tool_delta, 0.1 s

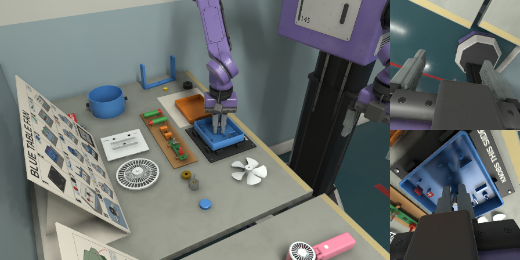R 77 619 814, 0 100 0, 100 0 3, 13. L 394 461 557, 0 100 0, -64 0 77, 94. Base. Camera 668, 0 61 79, 100 0 0

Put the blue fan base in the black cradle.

R500500506500500500487 B500500500
